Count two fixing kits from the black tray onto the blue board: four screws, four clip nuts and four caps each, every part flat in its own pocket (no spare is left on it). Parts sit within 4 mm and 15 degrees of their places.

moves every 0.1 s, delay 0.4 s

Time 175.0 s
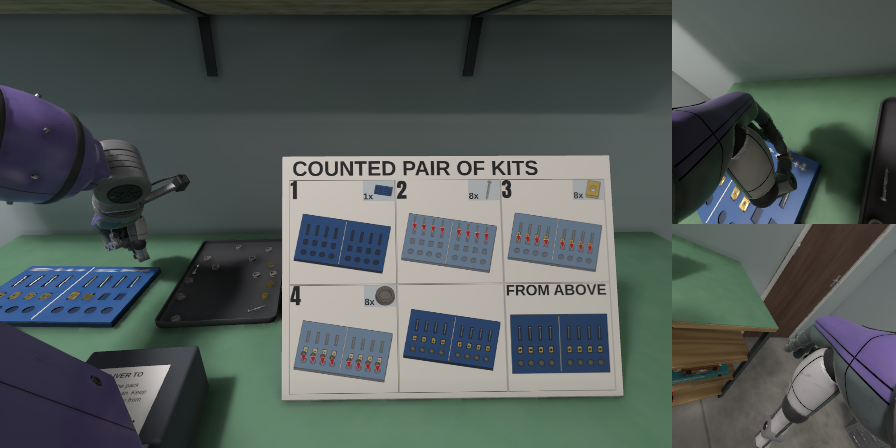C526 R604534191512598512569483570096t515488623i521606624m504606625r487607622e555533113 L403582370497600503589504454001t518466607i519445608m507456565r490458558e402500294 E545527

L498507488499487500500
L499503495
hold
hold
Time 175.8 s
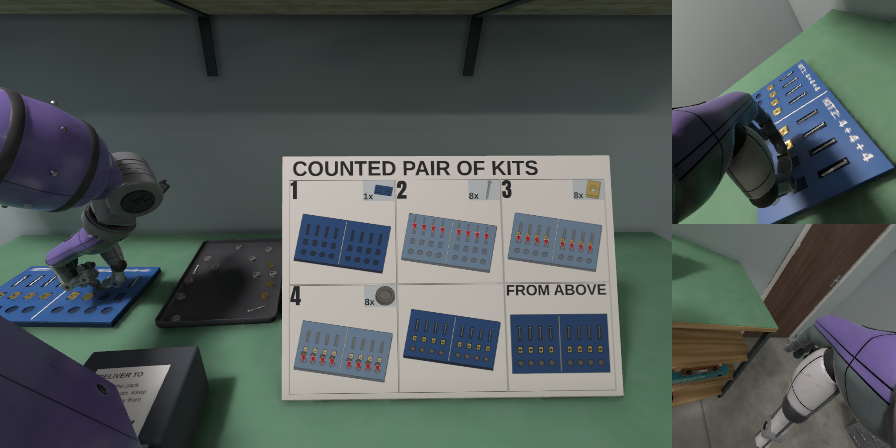C526 R604534191512598512569483570096t515488623i521606624m504606625r487607622e555533113 L399586356496600500600504503001t518466607i519445608m507456565r490458558e403501296 E545527

hold
L500501500
hold
hold
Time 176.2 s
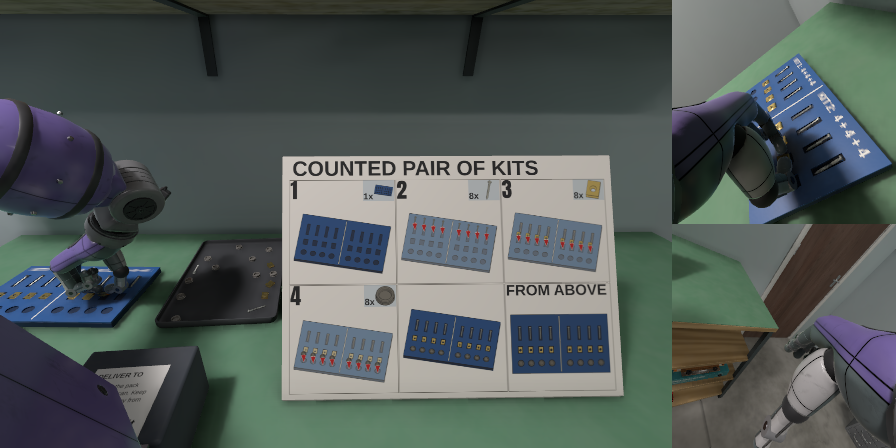C526 R604534191512598512569483570096t515488623i521606624m504606625r487607622e555533113 L398590356497600499600503503001t517466607i519445608m507456565r490458558e403503298 E545527

Lt501497499r500499499
Lt500498500i500502499
Lt500501500i500499500r500501500
Lr500501501
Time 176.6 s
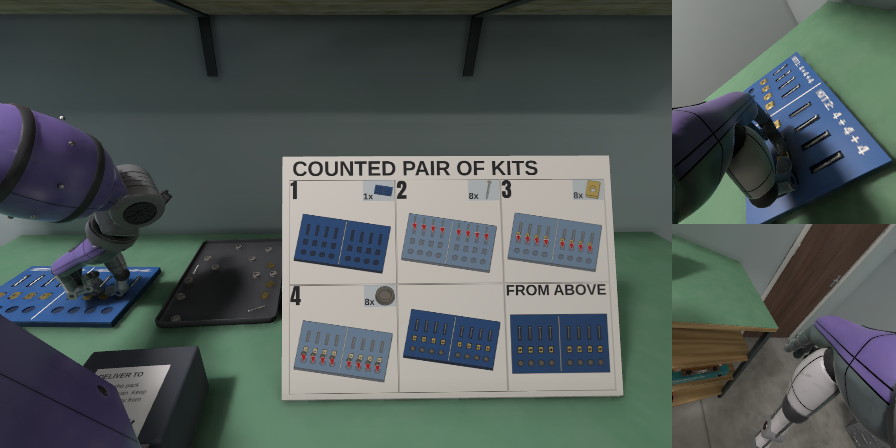C526 R604534191512598512569483570096t515488623i521606624m504606625r487607622e555533113 L398591356497600500600503502001t517466606i519444609m507456565r490458558e403503298 E545527

L500499500t500502500i500498500
L500495500t500505501i499493500m500500502r500500502
L501490500t500509502i499489500m500501506r500501505
L507487503500504500500t500506501i499491499m500500506r500501506
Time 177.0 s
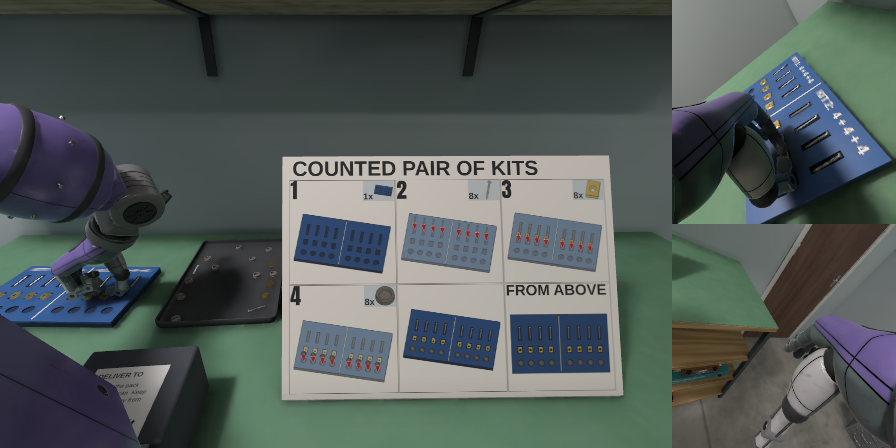C526 R604534191512598512569483570096t515488623i521606624m504606625r487607622e555533113 L398591356497600500600503502001t517466606i519444608m507456565r490459558e403503298 E545527

L515485507500510499500t500502499i499496499m500500506r500501505
L530485513500519498500r500500503
L543486518500527498500m499500503
L549490520499531498500r500500501
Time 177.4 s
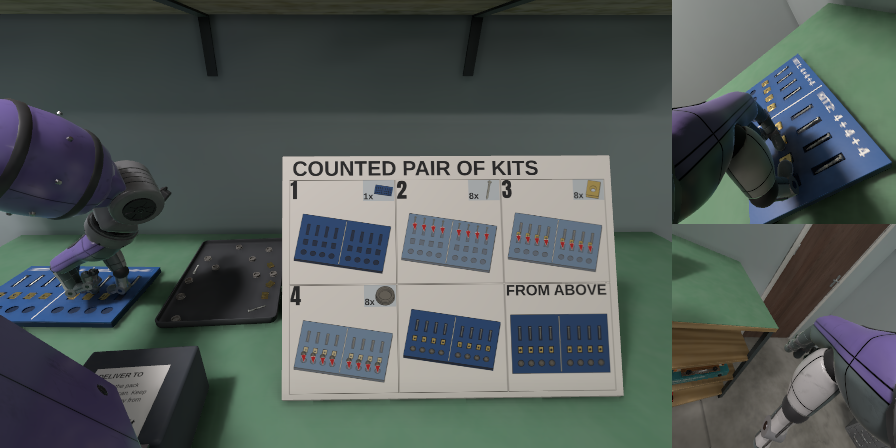C526 R604534191512598512569483570096t515488623i521606624m504606625r487607622e555533113 L399588357497600500600503502012t517473608i518435608m507457569r490459561e403501297 E545527

L551494521499532497500
L550497521499532497500
L550498522499532497500
L551500522499532497500
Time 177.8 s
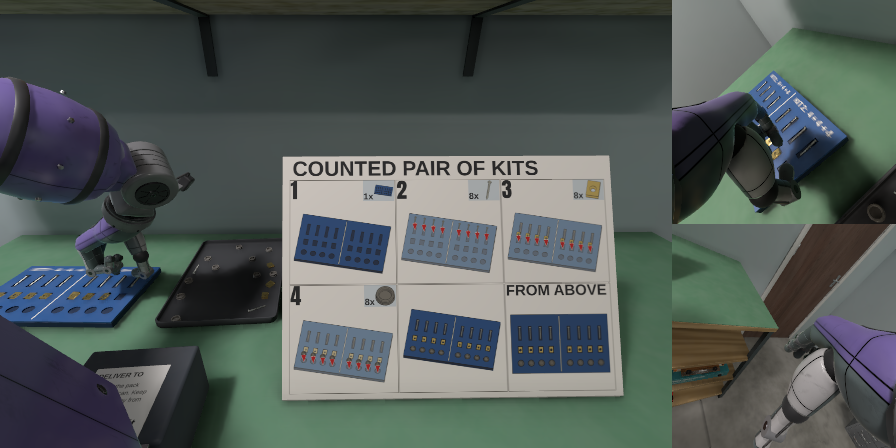C526 R604534191512598512569483570096t515488623i521606624m504606625r487607622e555533113 L416581364499600499593500464013t517473606i517433608m506457574r490460565e404501297 E545527

L551502522499532497500
L552506522498533498500
L549509521498531498500
L536511515499522498500
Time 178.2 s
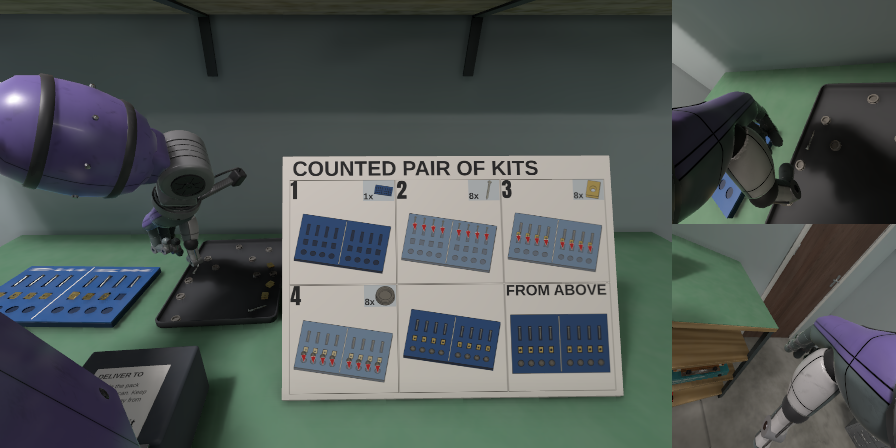C526 R604534191512598512569483570096t515488623i521606624m504606625r487607622e555533113 L435580372502600497571497430013t517473606i517433608m506457574r490460566e405506303 E545527

L523512510500514499500
L510508505
L503504502500502499500
hold
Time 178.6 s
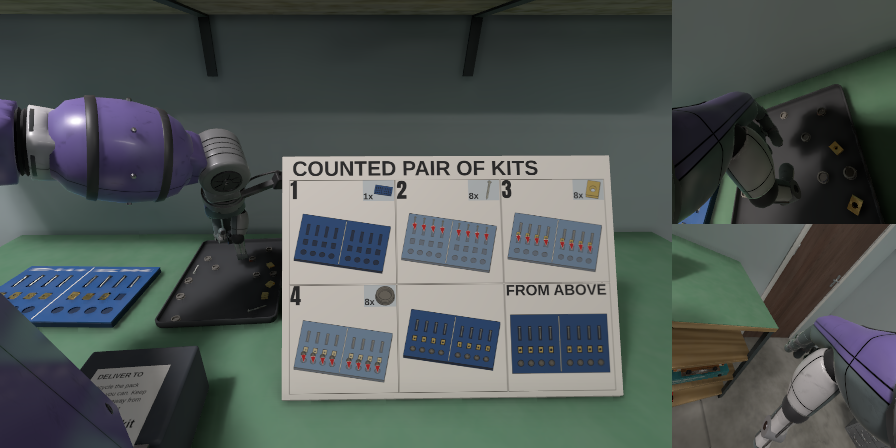C526 R604534191512598512569483570096t515488623i521606624m504606625r487607622e555533113 L456583380502600493532493406013t517473606i517433608m506457574r490460566e408520311 E545527

L500500500
L501502500
L508510502501501500500
L513519503501503500500e505519508
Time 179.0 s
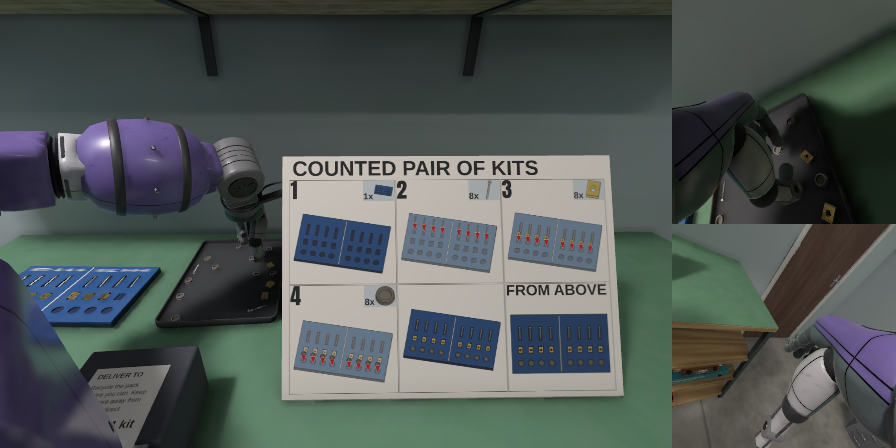C526 R604534191512598512569483570096t515488623i521606624m504606625r487607622e555533113 L460585382502600492524492403013t517473606i517433608m506457574r490460566e408523313 E545527

L509520502e505511506
L503515501e503504503
L501507500e501501501
Le501501501
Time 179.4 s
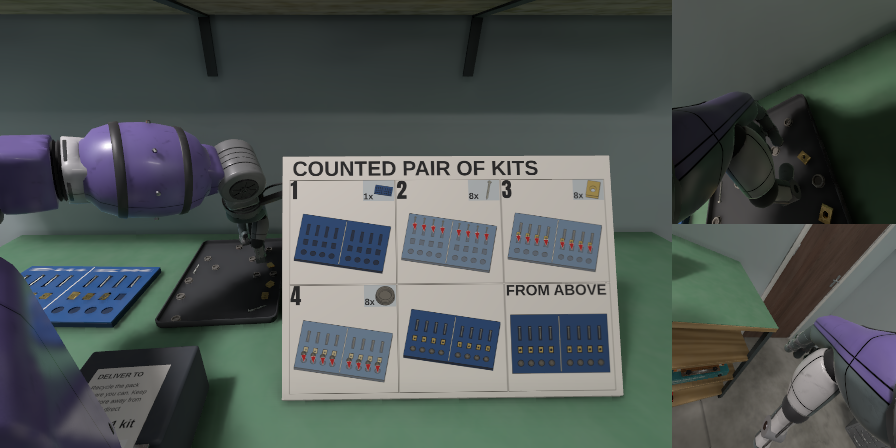C526 R604534191512598512569483570096t515488623i521606624m504606625r487607622e555533113 L463589383502600493522493403013t517473606i517433608m506457574r490460566e409528314 E545527

L500501500
hold
hold
hold
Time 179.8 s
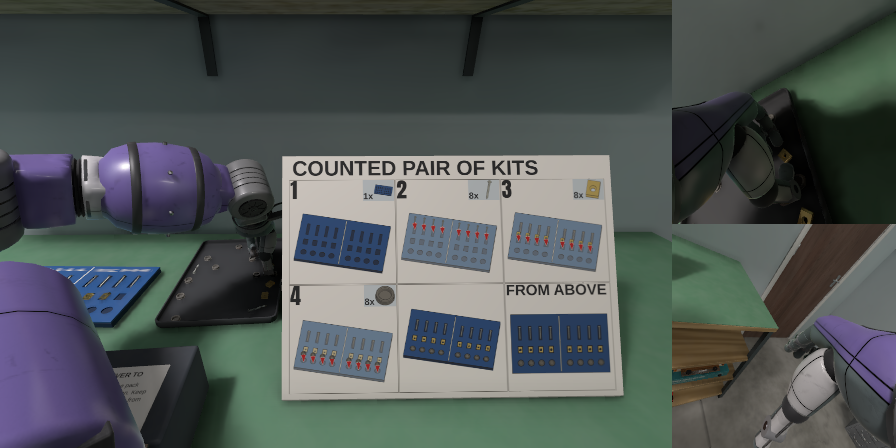C526 R604534191512598512569483570096t515488623i521606624m504606625r487607622e555533113 L464593383502600494522493403013t517473606i517433607m506457574r490460566e410529315 E545527

Lt500498500i500502500
Lt500495500i500504500
hold
Li500505500
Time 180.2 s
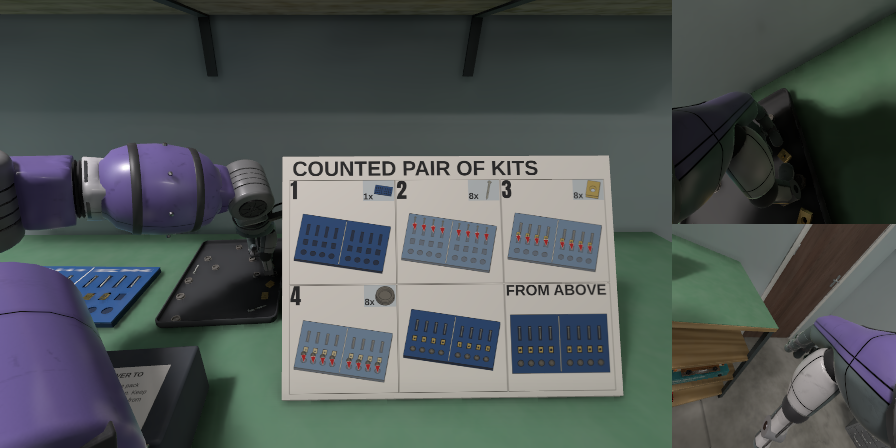C526 R604534191512598512569483570096t515488623i521606624m504606625r487607622e555533113 L464593383502600494521493403013t517473606i517433607m506457574r490460566e410529315 E545527

Lt500498500i500505500
hold
Lt500498500i500505500
Lt500498500
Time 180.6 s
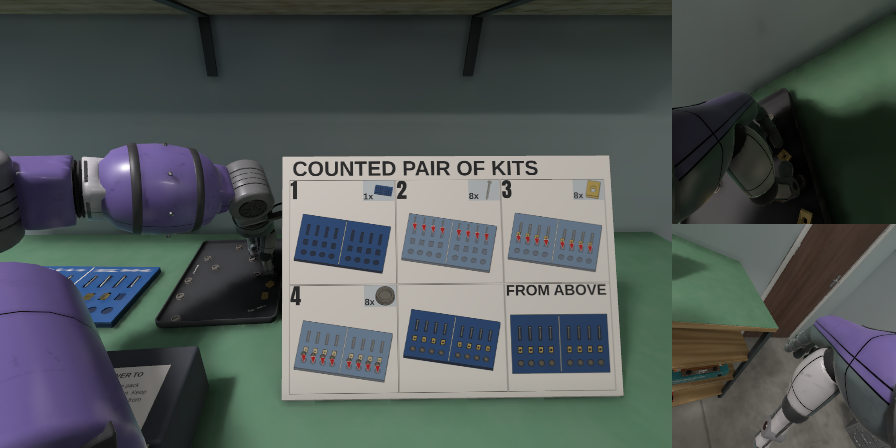C526 R604534191512598512569483570096t515488623i521606624m504606625r487607622e555533113 L464593383502600494522493403007t517469606i518436608m506457574r490460566e410529315 E545527

Lt500501500i500501500
Lt501499499i501502499m500500499r500500499
Lt501498498i501503498m500500497r500500497
L500496500
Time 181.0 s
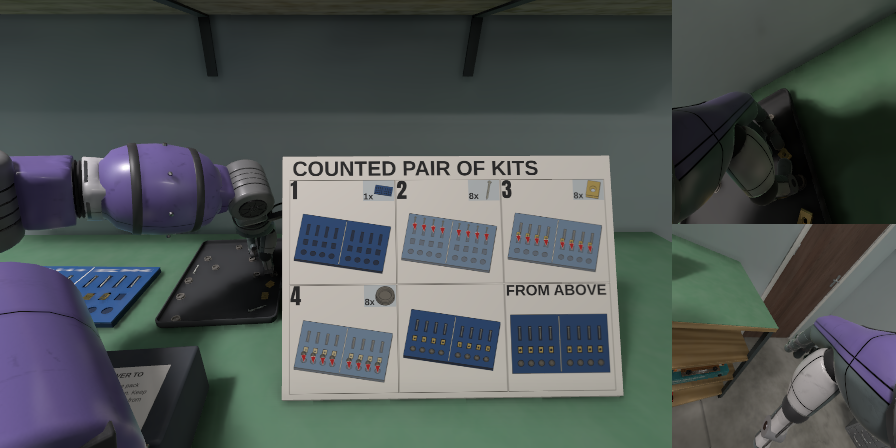C526 R604534191512598512569483570096t515488623i521606624m504606625r487607622e555533113 L464593383502600494522493403004t517467606i518439608m506457574r490460566e410529315 E545527

L500491500t500497499i500504499m501500497r500500497
L500485500m501500497r500500497
L500484500t500497499m500500497
L500489500t500496499i501504499m500500497r500500497
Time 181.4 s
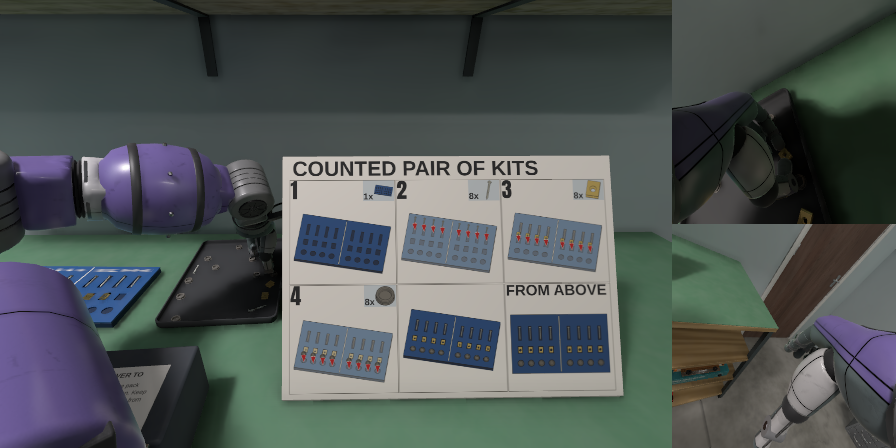C526 R604534191512598512569483570096t515488623i521606624m504606625r487607622e555533113 L464593383502600493522493403003t518467606i519440607m506457572r490460564e410529315 E545527

L500496500t500496498m500500497r500499498
Li501504498m500500497r500499498
hold
L500498500m500499499r499499499
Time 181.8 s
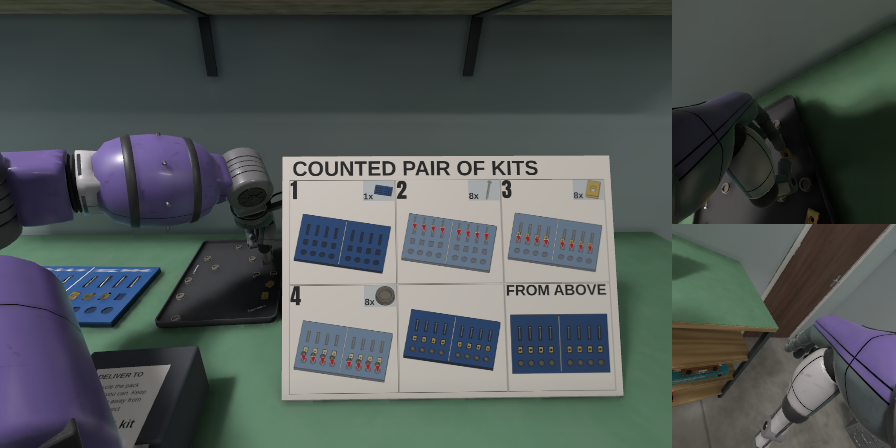C526 R604534191512598512569483570096t515488623i521606624m504606625r487607622e555533113 L464587383502600494521493403003t518467606i518441608m506457568r490460560e409528315 E545527

L498488499500497501500
L495477498500493501500
L487468494500481500500
L478465490500469500500
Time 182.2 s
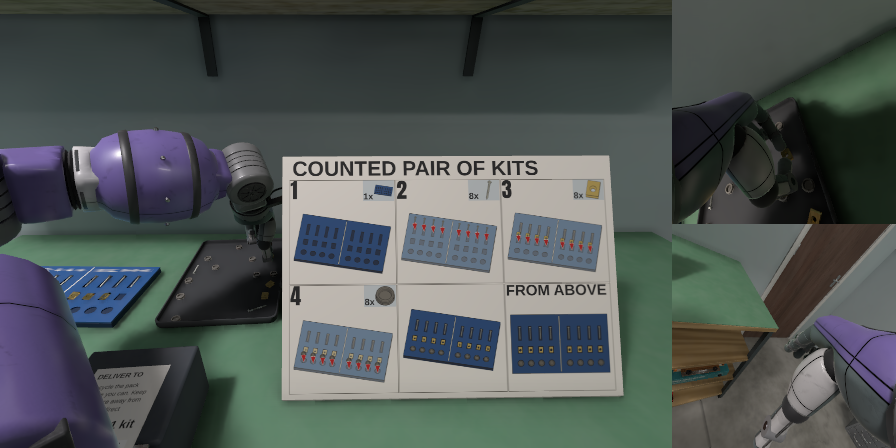C526 R604534191512598512569483570096t515488623i521606624m504606625r487607622e555533113 L464587383502600493522493403003t518467606i519441608m506456565r490458558e409528315 E545527

L474471488499463500500
L474480488499462500500
L473486487499462501500
L473489487500462501500e507479498
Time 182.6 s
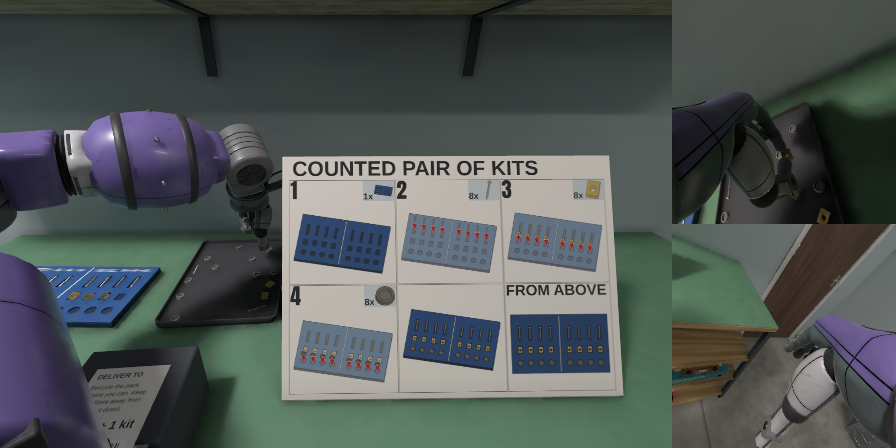C526 R604534191512598512569483570096t515488623i521606624m504606625r487607622e555533113 L459574381503600495547494412003t518467606i519441608m507456565r489458558e410522313 E545527

L473492488500462501500e511468495
L473493488499461501500e514465494
L474495487499462500500e514471495
L474497488500462500500e513476496
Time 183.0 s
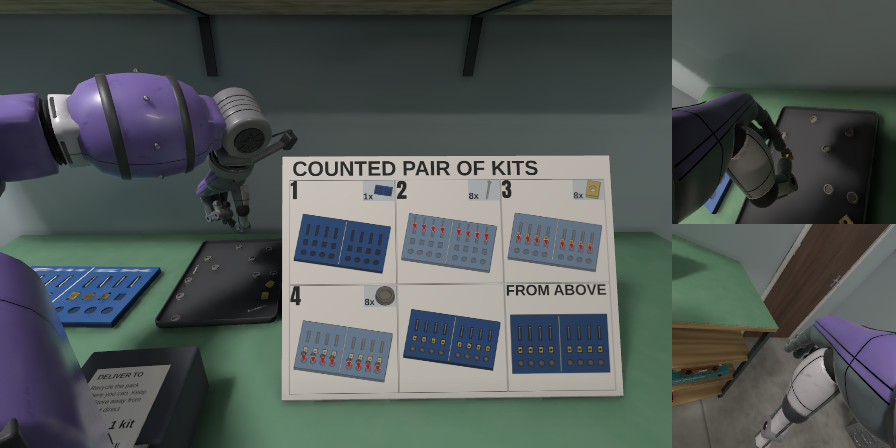C526 R604534191512598512569483570096t515488623i521606624m504606625r487607622e555533113 L449568376506600496582493444003t518467606i519441608m507456565r489458558e411515312 E545527

L473499488500462501500e514479497
L474501488499463501500e515482498
L474503487499462500500e515485499
L474504488500463500500e513489501
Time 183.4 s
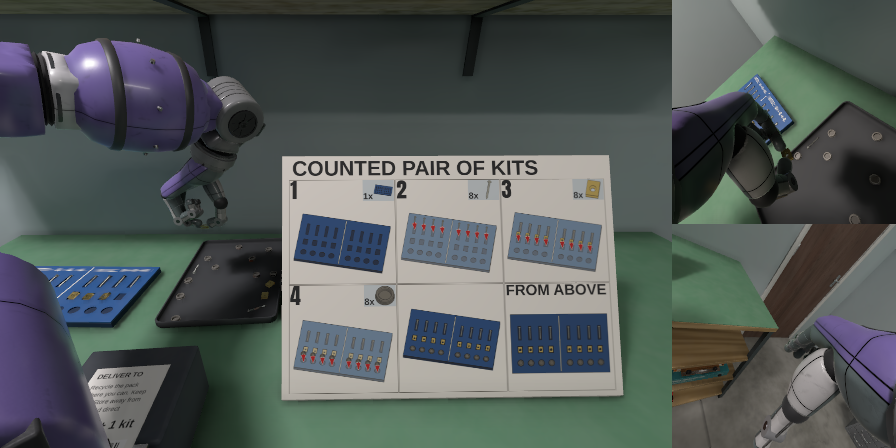C526 R604534191512598512569483570096t515488623i521606624m504606625r487607622e555533113 L438565371508600500600492498003t518467606i519441608m507456565r489458558e417502310 E545527

L474506488500463500500e512493503
L474508488499462500500e508498504
L474512488500462500500e499507505
L475516488500463500500
